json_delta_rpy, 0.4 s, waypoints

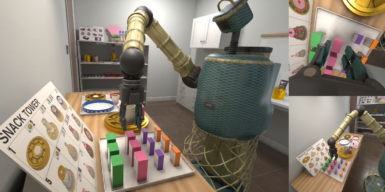R 716 -13 129, -1 -1 -100, -96 29 0, 44. Camera 1007 442 400, -58 -76 -29, -80 60 5

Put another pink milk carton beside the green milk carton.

{"arm": {"position": {"x": 0.9, "y": -1.7, "z": -49.6}, "rotation": {"roll": 0.2, "pitch": -0.2, "yaw": -0.6}}}
